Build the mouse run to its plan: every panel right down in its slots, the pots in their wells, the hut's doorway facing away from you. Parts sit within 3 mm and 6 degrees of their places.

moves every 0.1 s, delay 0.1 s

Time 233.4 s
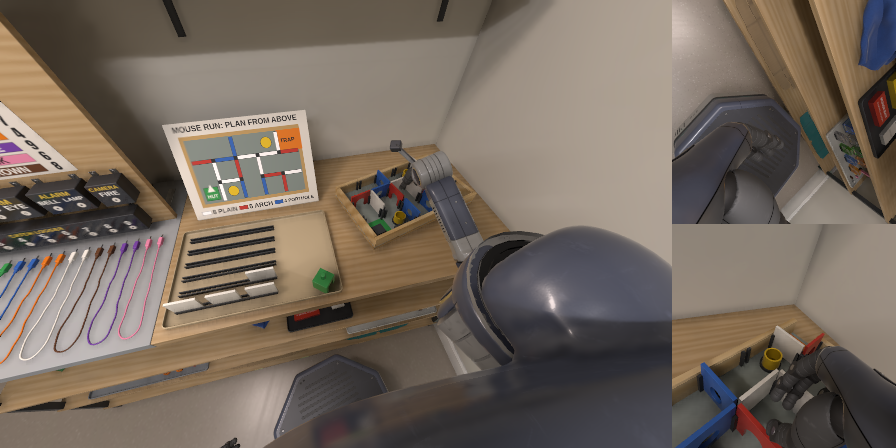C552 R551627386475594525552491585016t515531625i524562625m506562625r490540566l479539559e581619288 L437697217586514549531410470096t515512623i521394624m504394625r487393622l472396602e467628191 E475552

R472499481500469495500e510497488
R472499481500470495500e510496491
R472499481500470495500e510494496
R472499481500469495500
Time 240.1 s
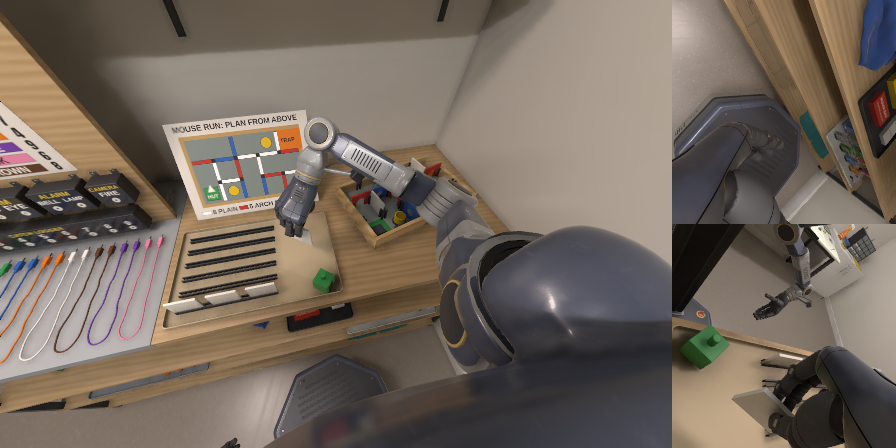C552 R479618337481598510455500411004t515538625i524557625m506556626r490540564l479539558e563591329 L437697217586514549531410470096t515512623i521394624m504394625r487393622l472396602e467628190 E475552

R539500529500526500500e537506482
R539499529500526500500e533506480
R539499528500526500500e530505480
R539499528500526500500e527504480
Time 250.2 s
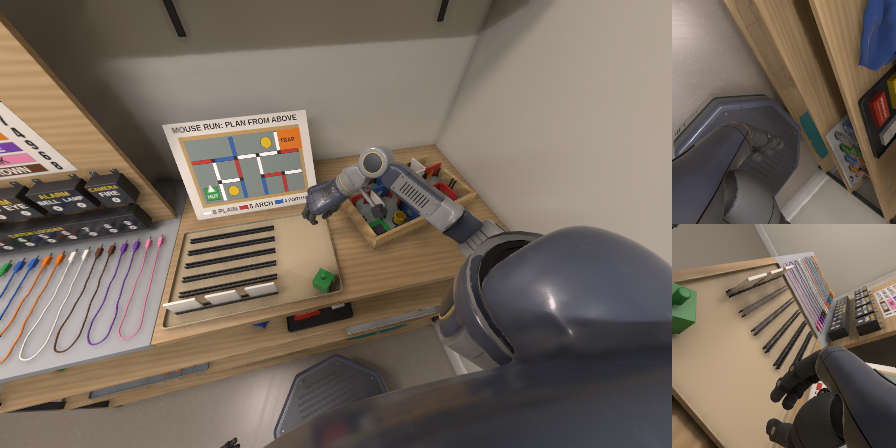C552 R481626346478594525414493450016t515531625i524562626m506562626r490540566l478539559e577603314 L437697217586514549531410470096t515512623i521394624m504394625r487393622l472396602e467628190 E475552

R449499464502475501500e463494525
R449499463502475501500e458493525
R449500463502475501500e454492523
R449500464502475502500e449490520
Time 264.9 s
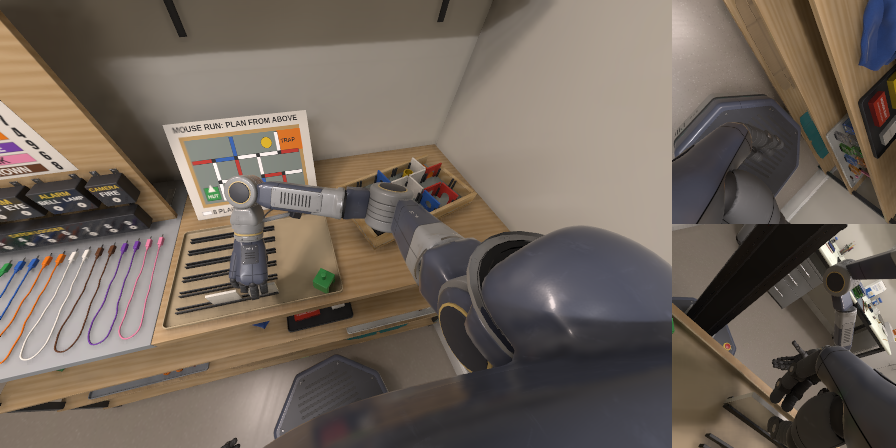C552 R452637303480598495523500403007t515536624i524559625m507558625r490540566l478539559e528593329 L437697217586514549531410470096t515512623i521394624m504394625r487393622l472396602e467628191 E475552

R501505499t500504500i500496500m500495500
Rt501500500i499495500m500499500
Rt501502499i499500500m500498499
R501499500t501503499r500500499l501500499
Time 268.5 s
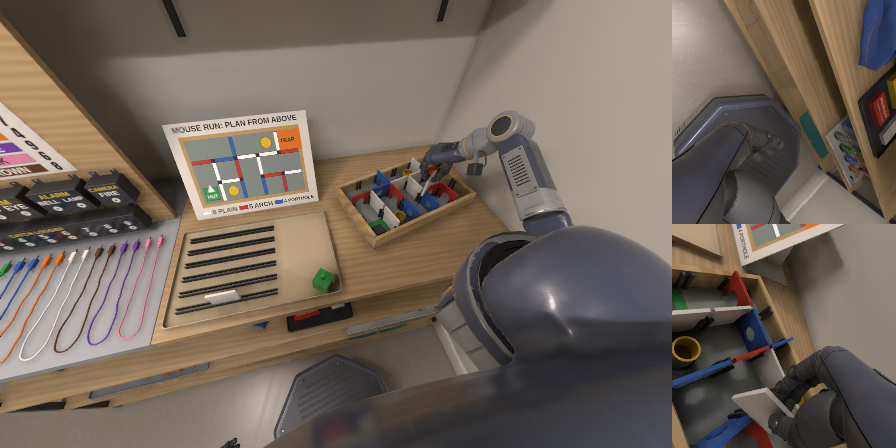C552 R577619389512598516420500560004t515537624i524556625m507555626r490541564l479539558e602591296 L437697217586514549531410470096t515512623i521394624m504394625r487393622l472396602e467628191 E475552

R542499529500525499500
R537500526500522499500e498487514
R527500519501516499500e499489510
R516500512501510499500
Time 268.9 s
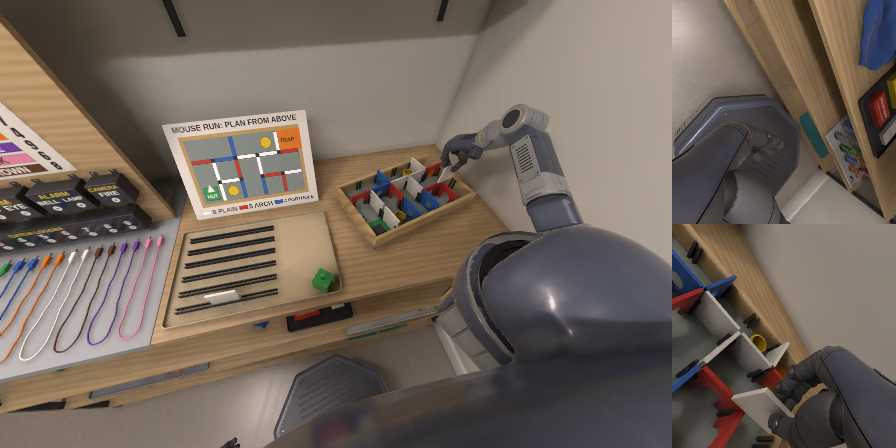C552 R596619401517598510446500584004t515537624i524556625m507555626r490541564l479539558e601586301 L437696217586514549531410471096t515512623i521394624m504394625r487393622l472396602e467628190 E475552

R506500505
hold
hold
hold
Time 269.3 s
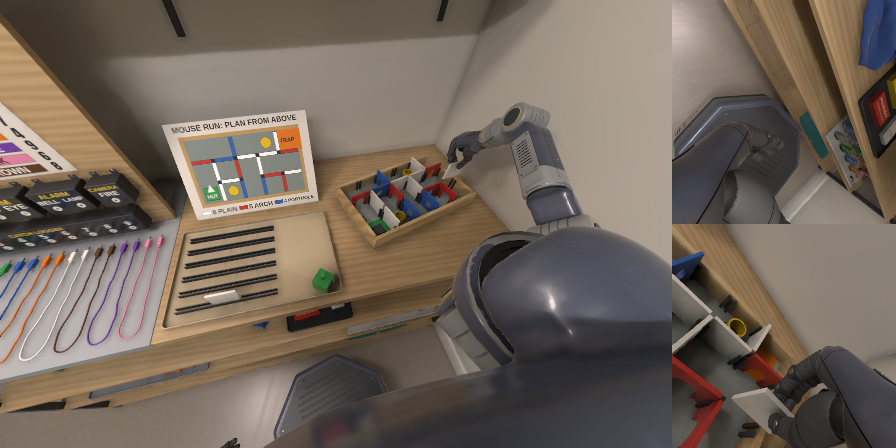C552 R598619404518598510451500587004t515537624i524556625m507555626r490541564l479539558e601586302 L437697217586514549531410470096t515512623i521394624m504394625r487393622l472396602e467628190 E475552

hold
hold
R498498498
hold
R499499498500501500500
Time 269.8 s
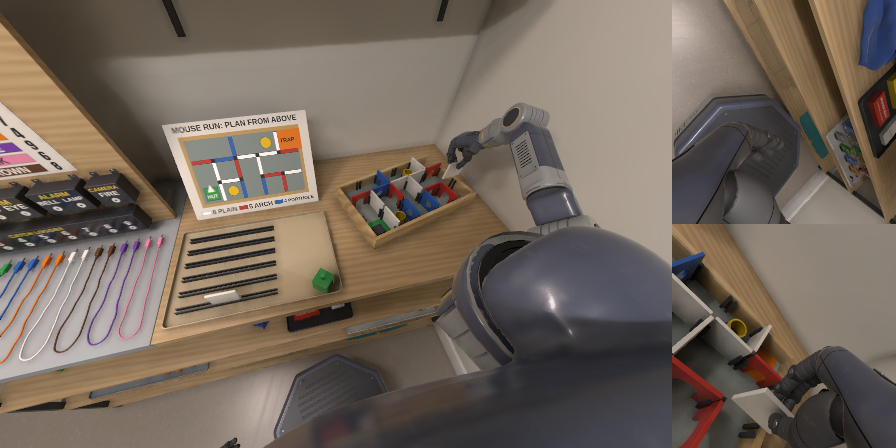C552 R598619403518598510451500587004t515537624i524556625m507555626r490541564l479539558e601586302 L437697217586514549531410471096t515512623i521394624m504394625r487393622l472396602e467628190 E475552

hold
hold
R499499499501496498500
R499500499502493496500
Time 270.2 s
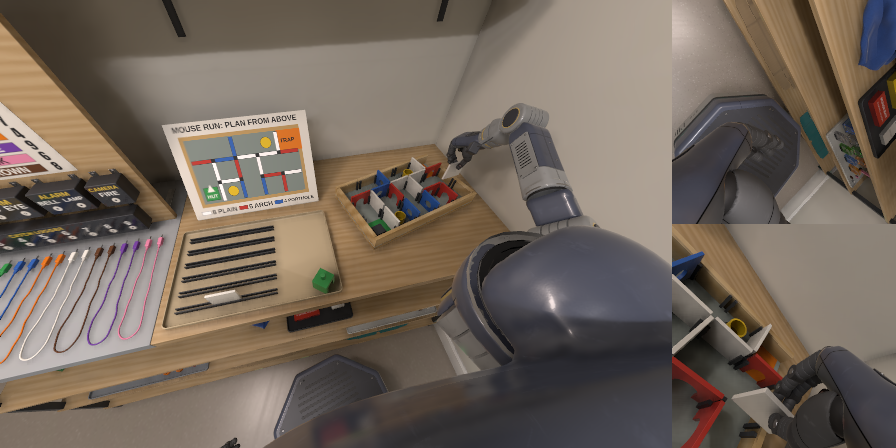C552 R598619403519598511450500587004t515537624i524556625m507555626r490541564l479539558e601586302 L437697217586514549531410471096t515512623i521394624m504394625r487393622l472396602e467628190 E475552

R499501499
R499502499
R500504499
R500506499499500501500
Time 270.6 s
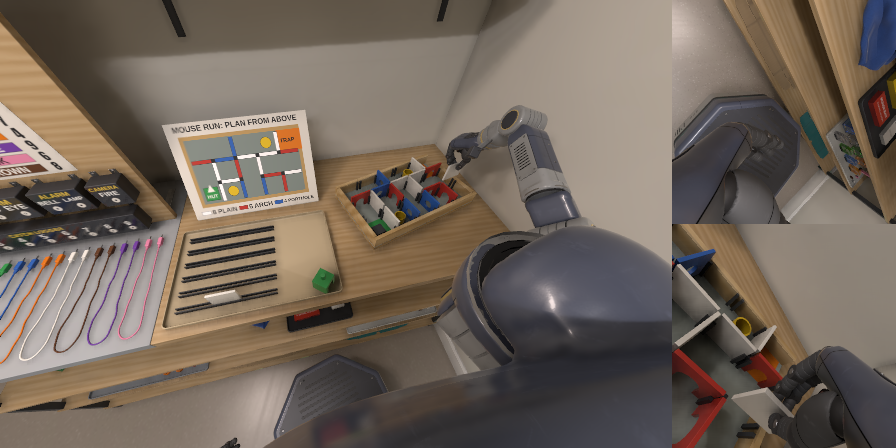C552 R598621404521597513447500585004t515537624i524556625m507555626r490541564l479539558e601587302 L437697217586514549531410471096t515512623i521394624m504394625r487393622l472396602e467628190 E475552

R500508499498500503500
R500508499498499504500
R500504499499500503500
hold
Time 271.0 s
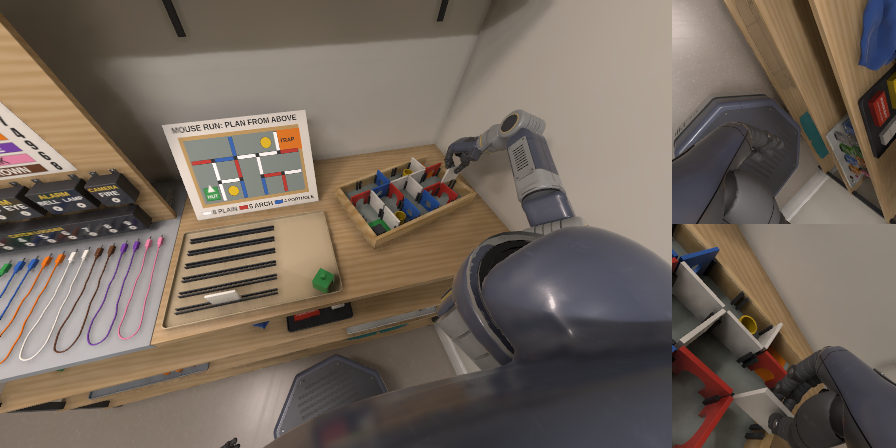C552 R598625404516598510446500584004t515537624i524556625m507555626r490541564l479539558e600588303 L437697217586514549531410471096t515512623i521394624m504394625r487393622l472396602e467628190 E475552

hold
R499499498
hold
R500500499499499501500
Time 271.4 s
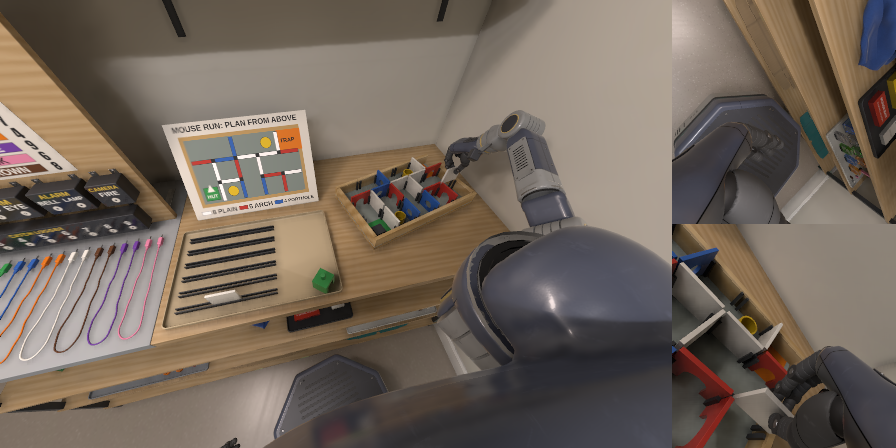C552 R598625404516598510447500585004t515537624i524556625m507555626r490541564l479539558e600588303 L437697217586514549531410470096t515512623i521394624m504394625r487393622l472396602e467628190 E475552

R501501499499499502500
R501503499499500502500
R500503499
R501502499
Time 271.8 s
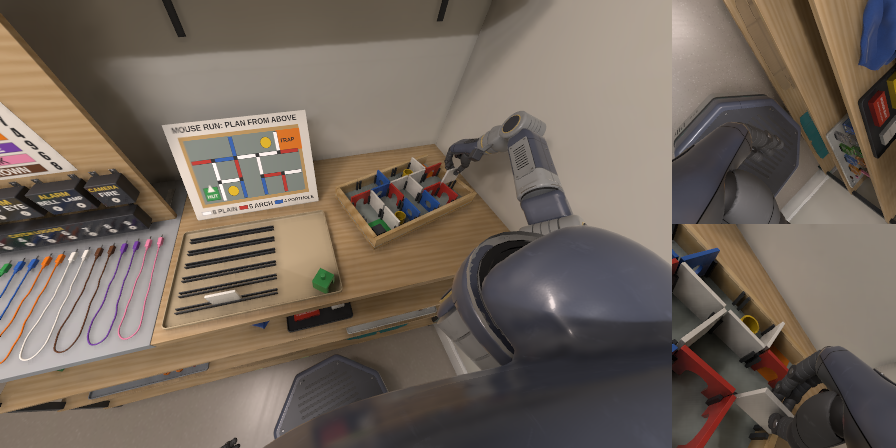C552 R599626404514599508446500584004t515537624i524556625m507555626r490541564l479539558e599588304 L437697217586514549531410471096t515512623i521394624m504394625r487393622l472396602e467628190 E475552

R501500499501500499500
R499499499502500498500
R498500498502500497500
R498502497502500497500
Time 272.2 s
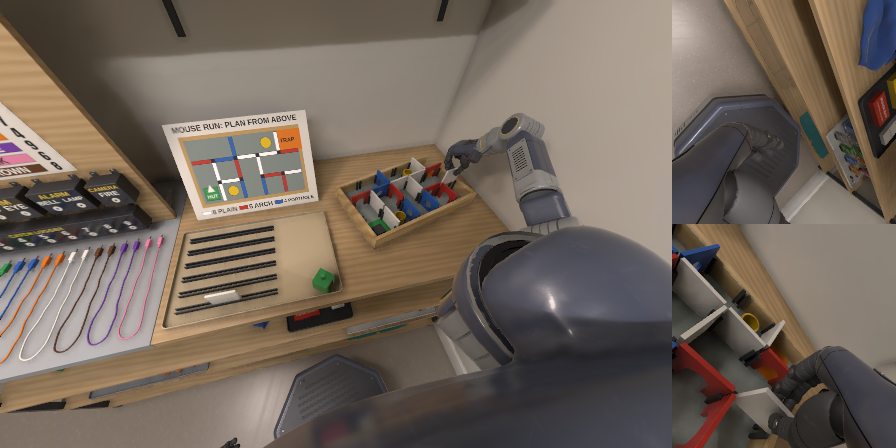C552 R599627404516598510446500584004t515537624i524556625m507555626r490541564l479539558e599589303 L437697217586514549531410471096t515512623i521394624m504394625r487393622l472396602e467628190 E475552

R498504498502500497500
R498506498501500497500
R497508498501500498500
R498510498501500498500
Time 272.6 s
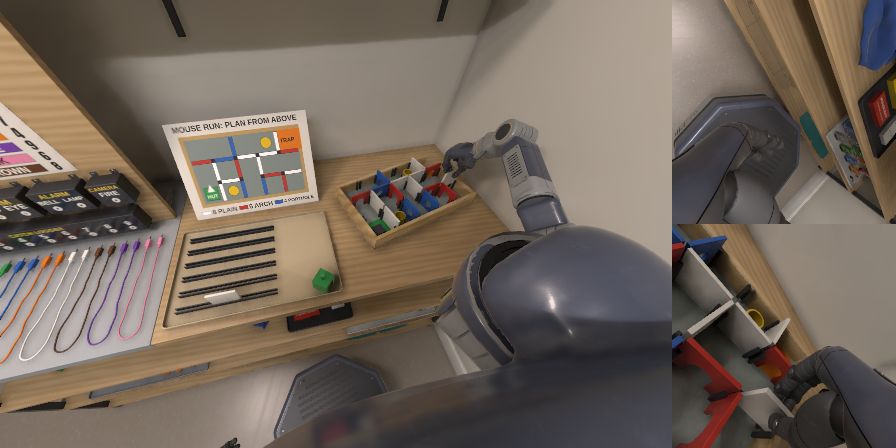C552 R598630403520597512446501584004t515537624i524556625m507555626r490541564l479539558e599591301 L437697217586514549531410471096t515512623i521394624m504394625r487393622l472396602e467628190 E475552

R498510498
R499510498e500503497
R499510498
R500507499
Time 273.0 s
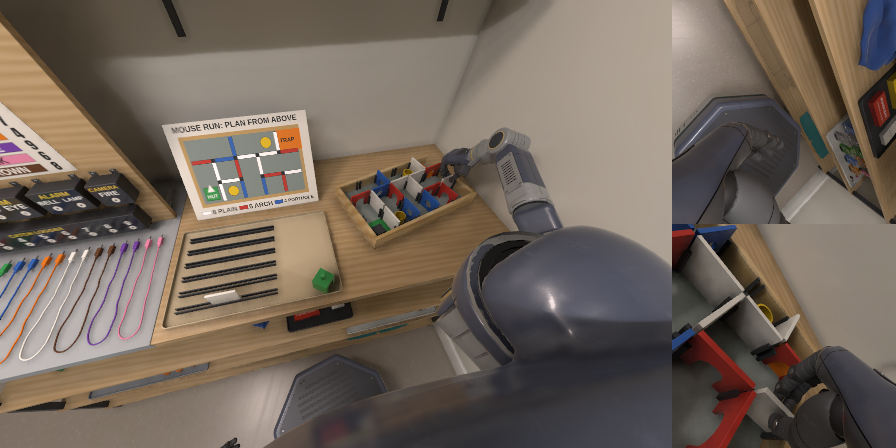C552 R598635403521597512446501584004t515537624i524556625m507555626r490541564l479539558e599593300 L437696217586514549531410471096t515512623i521394624m504394625r487393622l472396602e467628190 E475552

R499504499
hold
hold
hold
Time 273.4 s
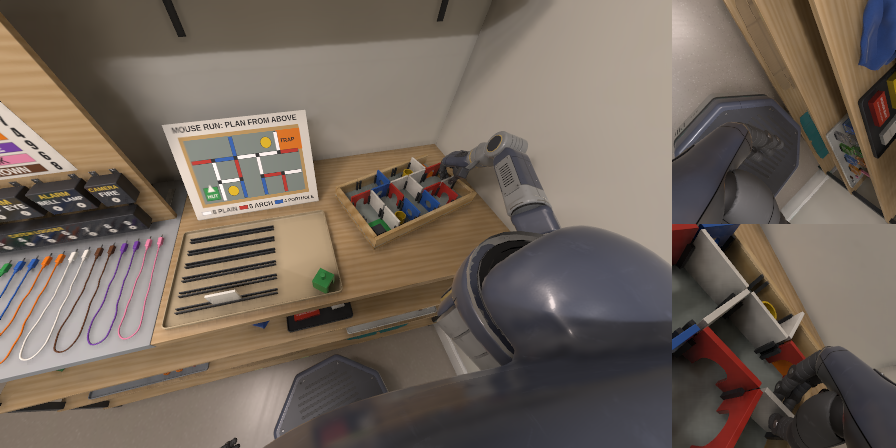C552 R598636403521597513446501584004t515537624i524556625m507555626r490541564l479539558e598594300 L437696217586514549531410470096t515512623i521394624m504394625r487393622l472396602e467628191 E475552

Rt500502499
Rt500499500i500500501m500500501
Rt500498500i500502500m500502500
Rt500497500i500503500m500503500
Rt500496500i500504499m500504499
R500499499t500496500i500504500m500506500r500500501l500500501
hold
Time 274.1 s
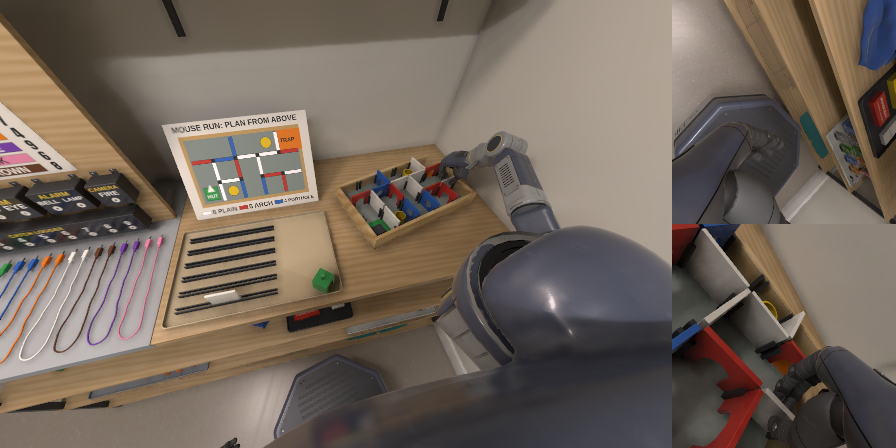C552 R598636403521597512446501584011t515533624i524560625m507559625r490541564l479539558e598594300 L437696217586514549531410471096t515512623i521394624m504394625r487393622l472396602e467628190 E475552

Rr500500502l500500501
R499494499l500500501
R499487499
R499480498
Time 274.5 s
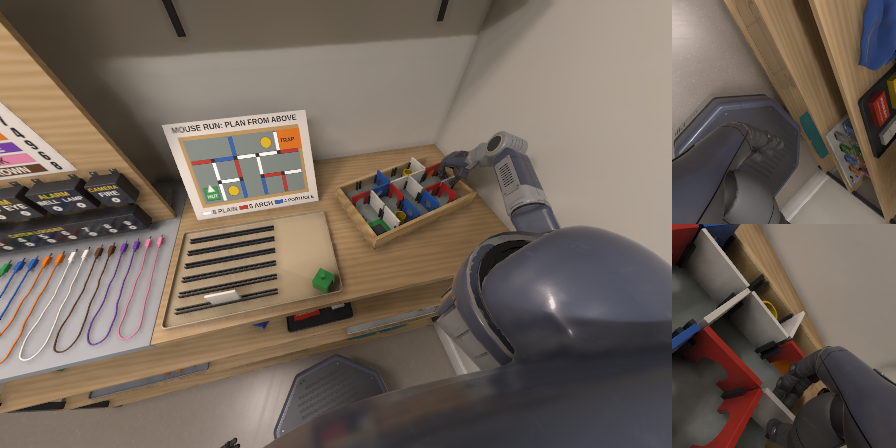C552 R598635403521597512446501584016t515531624i524562625m507563626r491541566l479539559e599593300 L437696217586514549531410471096t515512623i521394624m504394625r487393622l472396602e467628190 E475552

R499475498
R492479494500496500500
R481489488500491500500
R469497480500486500500e503507488
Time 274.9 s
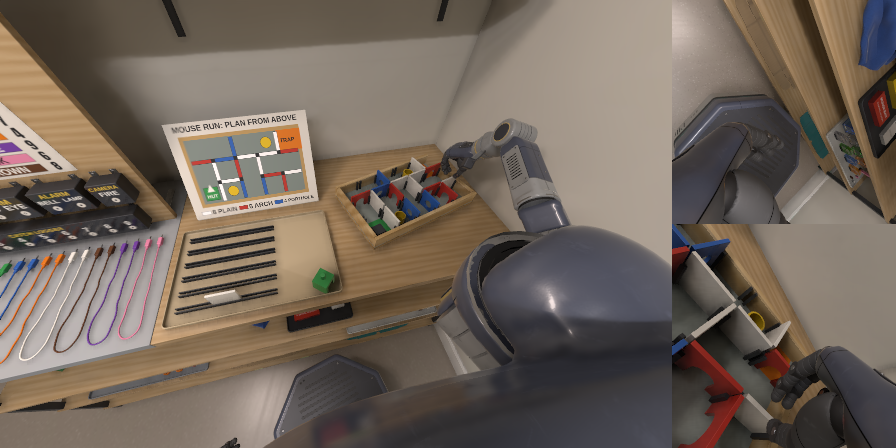C552 R595627402521597514442501582016t515531624i524562625m507563626r490541566l478539559e600592299 L437696217586514549531410470096t515512623i521394624m504394625r487393622l472396602e467628190 E475552

R457499472500480500500e503509485
R449499467499476500500e501512486
R446499466499474500500e499512489
R446500466499474500500e498510492
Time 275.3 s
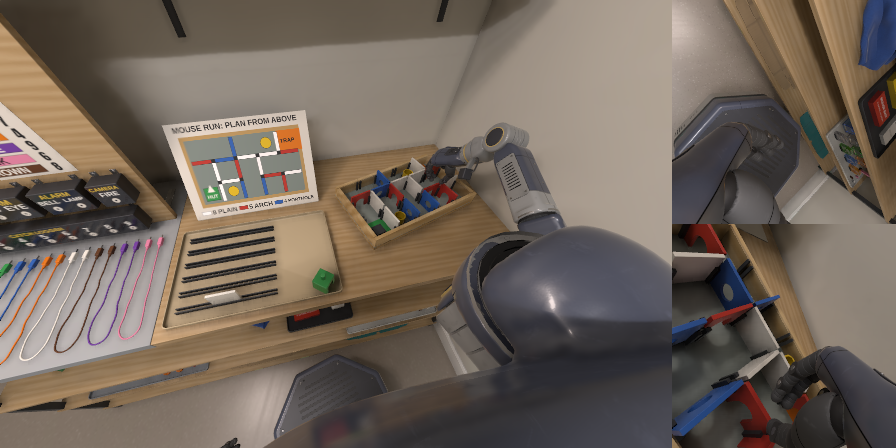C552 R576626390516597519420501560016t515531624i524562625m507563626r490541566l478539559e601596293 L437697217586514549531410470096t515512623i521394624m504394625r487393622l472396602e467628191 E475552

R446500466499474500500e496509495
R446500466499474500500e495508499
R446500466499474500500e495506502
R446500466499474500500e494505506
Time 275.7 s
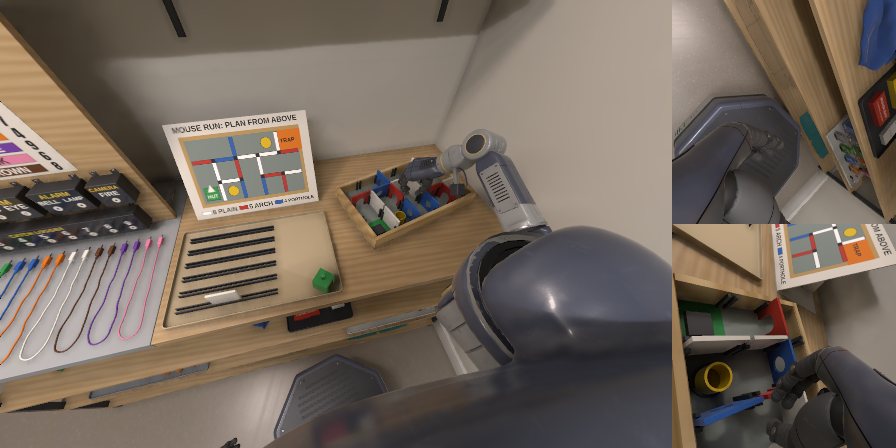C552 R550626373507597524402502520016t515531624i524562625m507563626r490541566l478539559e599600292 L437697217586514549531410470096t515512623i521394624m504394625r487393622l472396602e467628191 E475552

R445499466498474501500e492504510
R446499466498475501500e491502513
R446500467499475500500e489501517
R446500467500474500500e487501520
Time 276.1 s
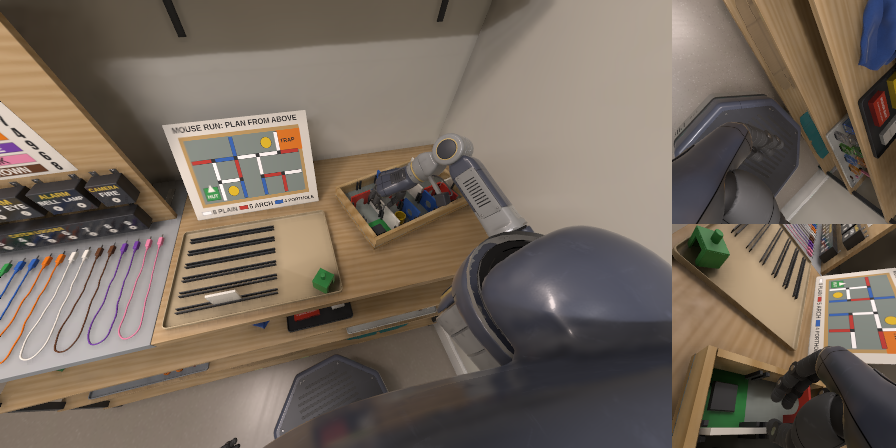C552 R526627358498597523402503482016t515531624i524562625m507563626r490541566l478539559e595601298 L437697217586514549531410470096t515512623i521394624m504394625r487393622l472396602e467628191 E475552

R447499467499474500500e484499524
R447499467499475500500e480498527
R447500467499475501500e476497529
R447500467499475500500e471496532
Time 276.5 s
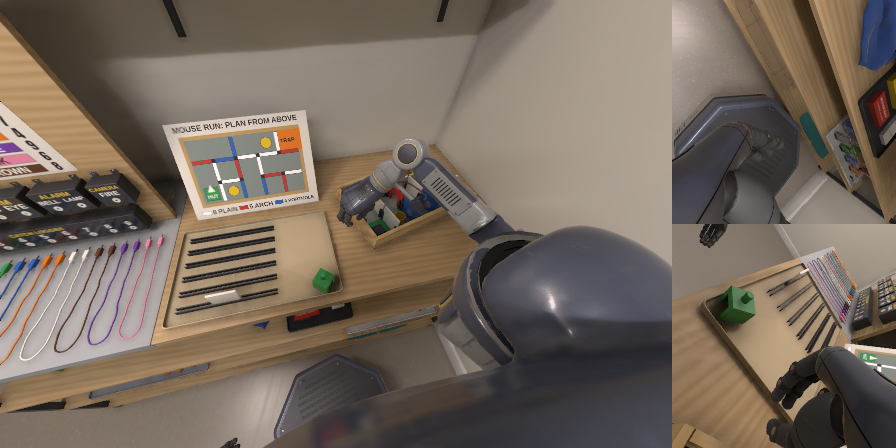C552 R505627345491597520414502450016t515531624i524562625m507563626r490541566l478539559e586600309 L437697217586514549531410470096t515512623i521394624m504394625r487393622l472396602e467628191 E475552

R447499467499475500500e465495533
R447499468499475501500e460494532
R447499468500475501500e455492530
R447500467500475500500e449491528
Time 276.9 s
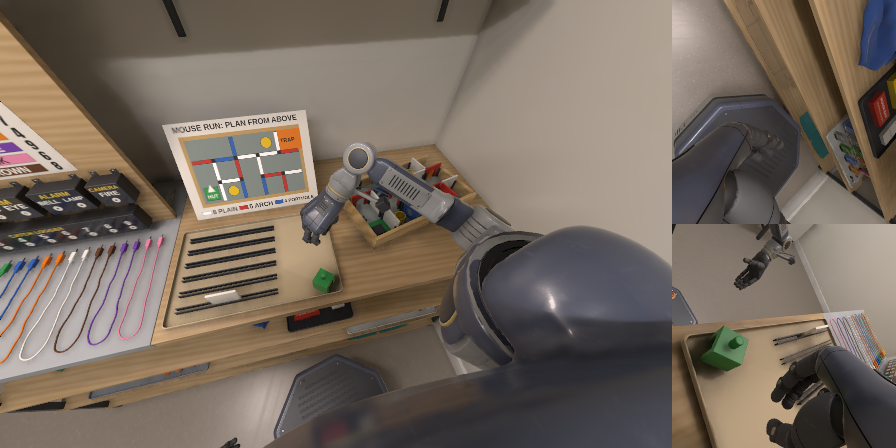C552 R482626331484598514439502421016t515531624i524562625m507563626r490541566l478539559e569597323 L437697217586514549531410470096t515512623i521394624m504394625r487393622l472396602e467628191 E475552

R447500467499474500500e443490524
R447499467499474501500e438489519
R447499467500475501500e435488512
R447499467500475501500e431486505
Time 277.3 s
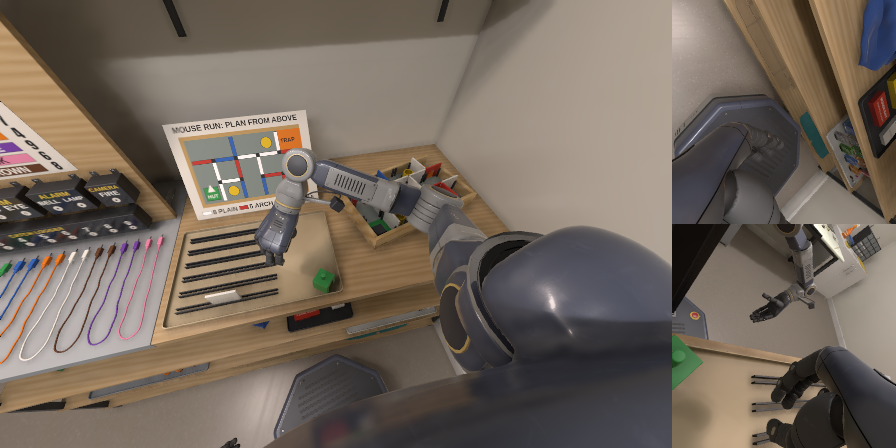C552 R459626316480598506474501403016t515531624i524562625m507563626r490541566l478539559e542592331 L437697217586514549531410470096t515512623i521394624m504394625r487393622l472396602e467628190 E475552

R446499467500475501500e428483498
R450503469500476501500e431485490
R456508473500479500500e438489482
R467510479499485500500e453493481
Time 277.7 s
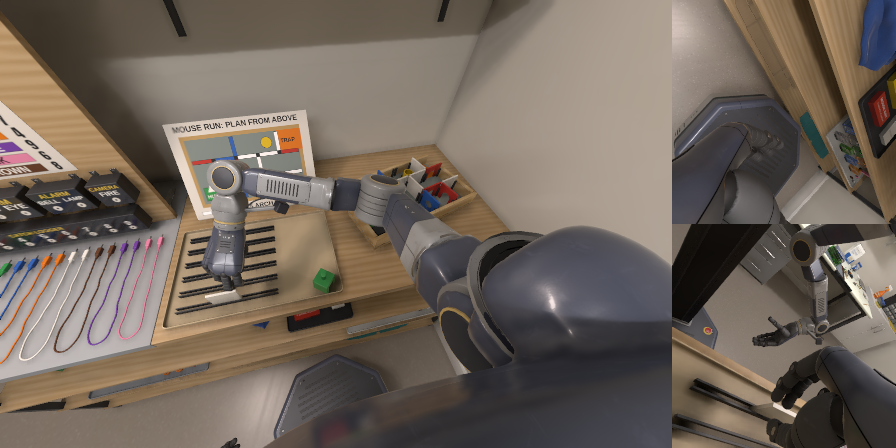C552 R436628302480598498511500401016t515531624i524562625m507563626r490541566l478539559e512585327 L437697217586514549531410470096t515512623i521394624m504394625r487393622l472396602e468628191 E475552

R481511487500491501500e473496487
R493508495500496501500
R500503499
hold
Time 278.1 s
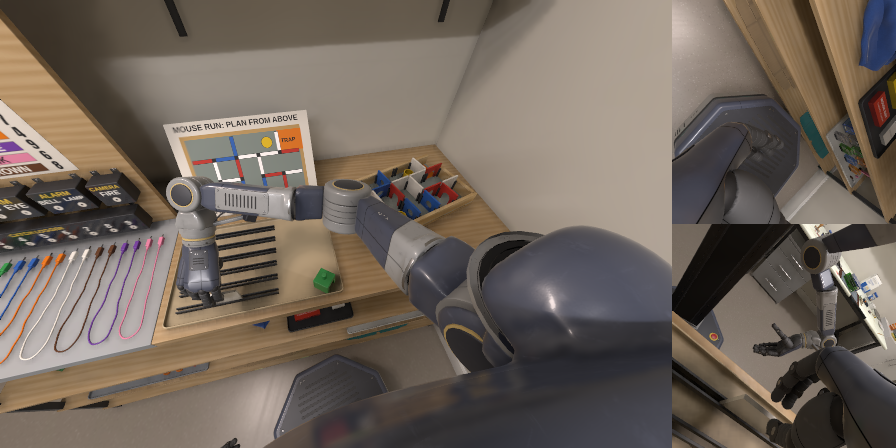C552 R429632297480598495523500403016t515531624i524562625m507563626r490541566l478539559e504584323 L437697217586514549531410470096t515512623i521394624m504394625r487393622l472396602e468628191 E475552

hold
hold
hold
hold
R503500500
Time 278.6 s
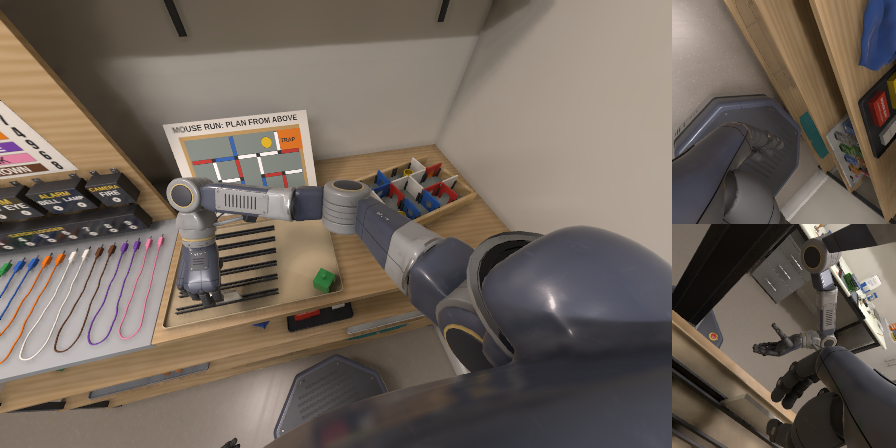C552 R429632297480598495523500403016t515531624i524562625m507563626r490541566l478539559e504584323 L437697217586514549531410470096t515512623i521394624m504394625r487393622l472396602e467628191 E475552

hold
hold
hold
R501509500t500505500i500496500m499494499
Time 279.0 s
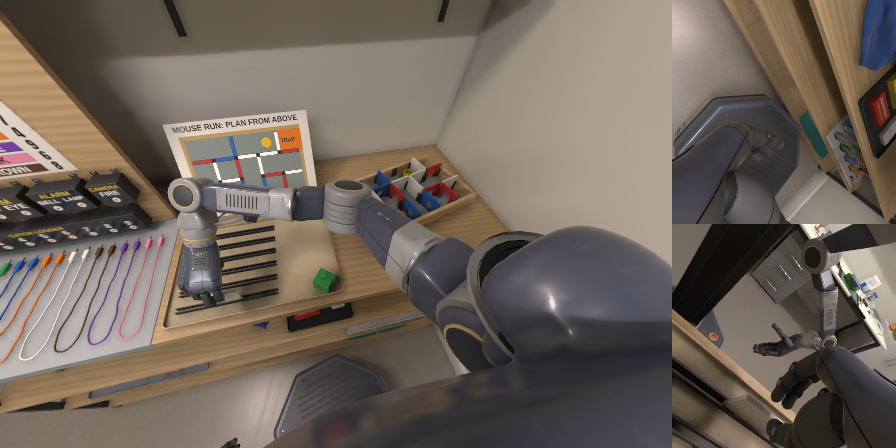C552 R429632297480598495523500403016t515531624i524562625m507563626r490541566l478539559e505585323 L437697217586514549531410470096t515512623i521394624m504394625r487393622l472396602e467628191 E475552

R501518500
R501517500t500505500i500496500m500494500
R501511500t500504500i500496500m500496500
R502506500t500504500i500496500m500495500
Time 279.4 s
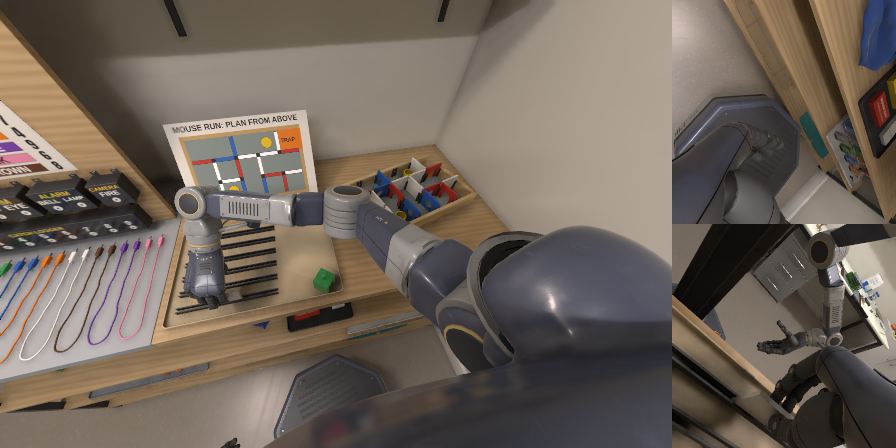C552 R429639297480598495523500403005t515537624i524557625m506556626r490541566l478539559e505588322 L437697217586514549531410470096t515512623i521394624m504394625r487393622l472396602e467628191 E475552

Rt500499500i500496500m500499500
Rt500502499i500499500m500499499
R501498500t501504499m500499499r500500499l500500499
R501491500i500501500
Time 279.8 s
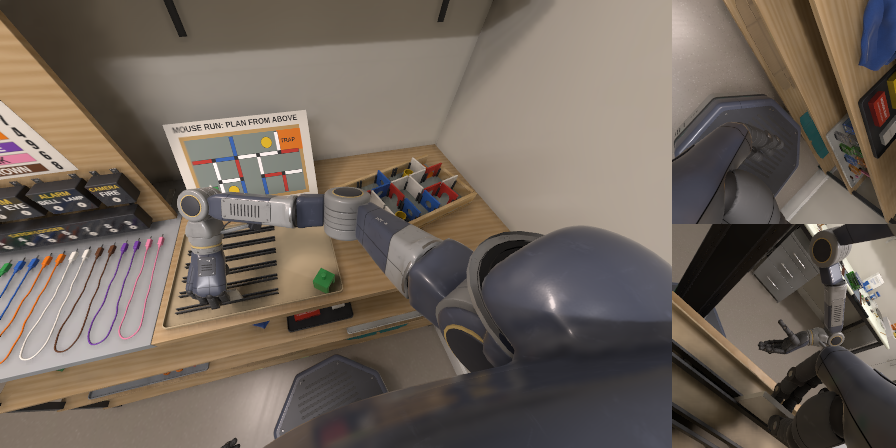C552 R429639297480598495523500403004t515536625i524555626m506555625r491541566l478539559e505588322 L437697217586514549531410470096t515512623i521394624m504394625r487393622l472396602e467628191 E475552

R501482499r500500498
R501467499i499499499l501500499
R502457499e500481507
R506460502500503500500e506482510
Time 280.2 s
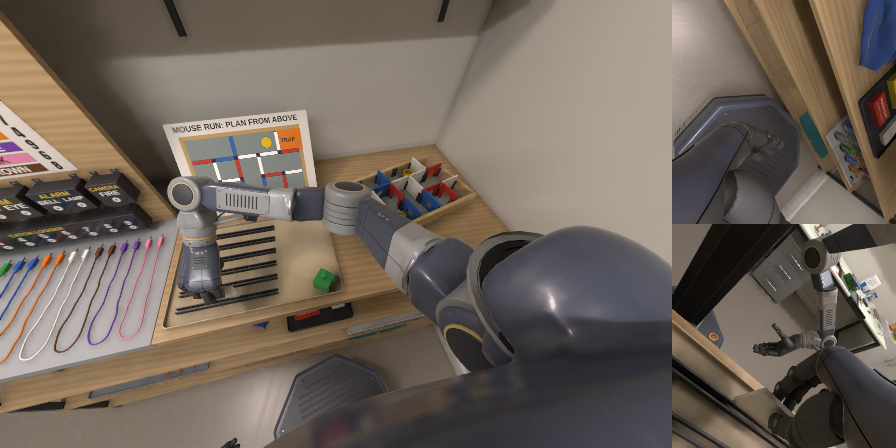C552 R429626297480598495523500403004t515537625i523556625m506555625r491541564l479539558e505583324 L437697217586514549531410470096t515512623i521394624m504394625r487393622l472396602e467628191 E475552

R512472506501507500500
R521485512500514500500
R530494517500520500500
R536499521500523500500e554513514
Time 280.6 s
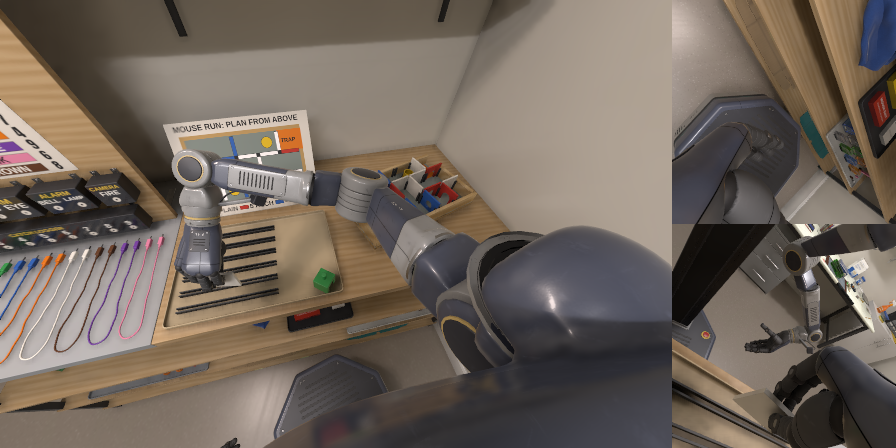C552 R437618303479598500503501400004t515537625i523556625m506555625r491541564l479539558e518583330 L437697217586514549531410470096t515512623i521394624m504394625r487393622l472396602e468628191 E475552

R538499522499525500500e557512510
R539499522499526500500
R538500522500526500500
R538500522500526500500
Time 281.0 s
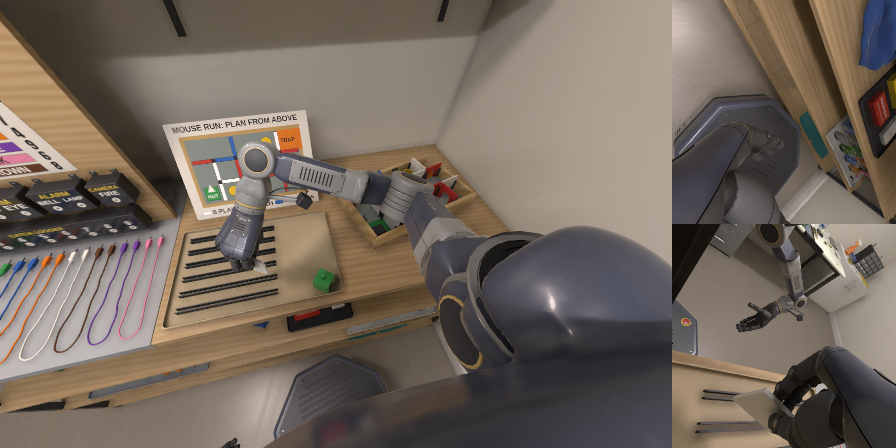C552 R453618313480598508464500407004t515537625i523556625m506555625r491541564l479539558e542589332 L437697217586514549531410470096t515512623i521394624m504394625r487393622l472396602e467628190 E475552

R538500522500526500500e552510490
R538499522500526500500e550508487
R538499522500526500500e546508483
R537500522500526499500e543509480
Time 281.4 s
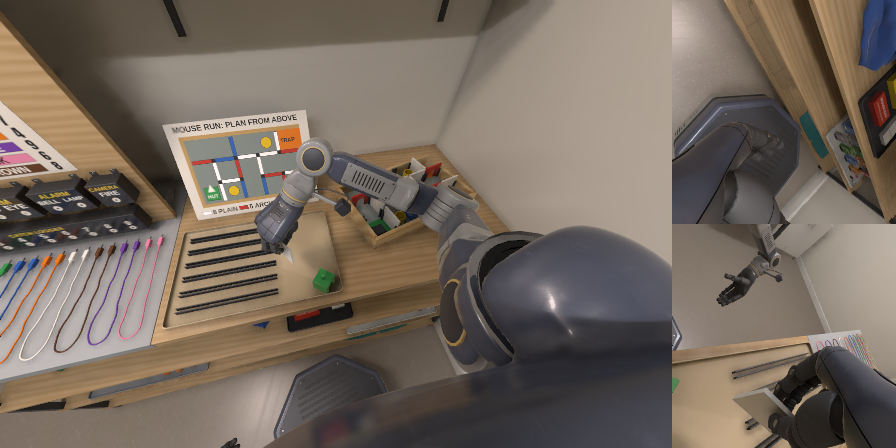C552 R470618324484598514431500428004t515537625i523556625m506555625r491541564l479539558e564594327 L437697217586514549531410470096t515512623i521394624m504394625r487393622l472396602e467628191 E475552

R537500522500526499500e539508478
R537500523500525500500t499502499i500499500e536507476
R537499523500525500500
R537499523500526499500
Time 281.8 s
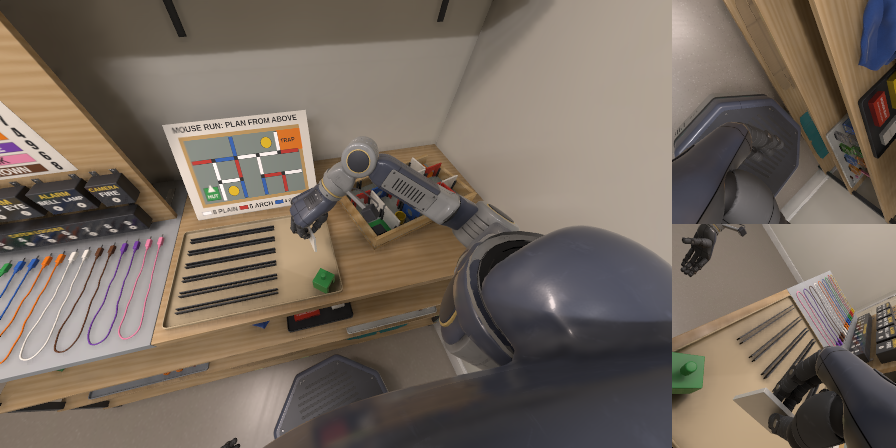C552 R488618336492598519406500465004t514537624i523556625m506555625r491541564l479539558e580597316 L437697217586514549531410470096t515512623i521394624m504394625r487393622l472396602e467628191 E475552

R537499522500526499500
R537500522501526500500e523504475
R537500523501526500500e521503476
R536499523500526499500e516503479
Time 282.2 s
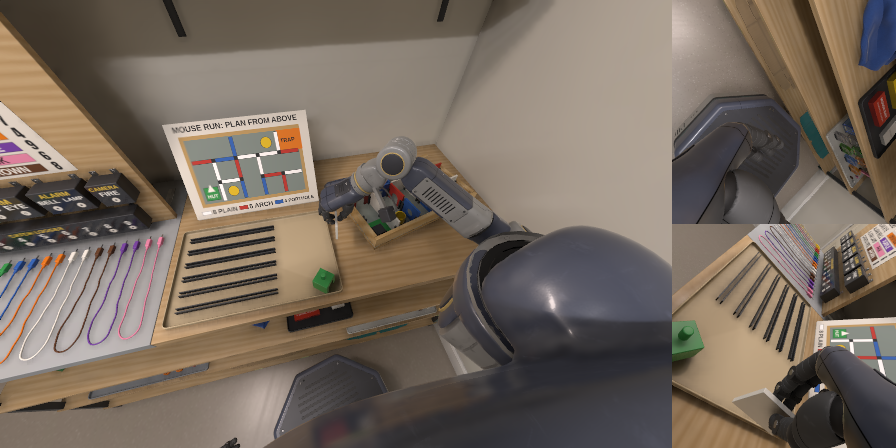C552 R503618346499598521400499499004t514537624i523556625m506555625r491541564l479539558e591599305 L437696217586514549531410470096t515512623i521394624m504394625r487393622l472396602e467628191 E475552

R536499523500526499500e512503481
R536499523500526500500e511503481
R537499523500526500500e510502484
R537499523501526499500e508501487
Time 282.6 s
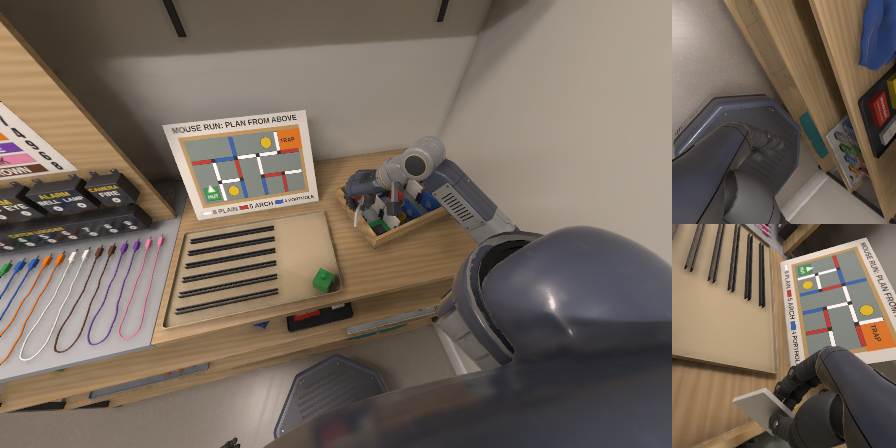C552 R519619357507598519408500539004t514537624i523556625m506555625r491541564l479539558e595601297 L437697217586514549531410470096t515512623i521394624m504394625r487393622l472396602e467628191 E475552

R537499523501526499500e506500490
R537499523500526500500e504500493
R536500523500526500500e503500496
R534500522500525499500e502499498
